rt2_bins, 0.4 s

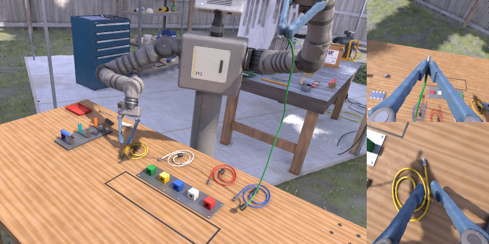R 446 -286 42, 46 6 -88, 13 -99 0, 14. L 708 266 626, 73 -30 -62, -38 -93 0, 0. Camera 1476 206 712, -88 -20 -44, -26 96 9

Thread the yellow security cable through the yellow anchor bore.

0 128 128 128 128 128 128 226 128 128 128 128 128 128 255
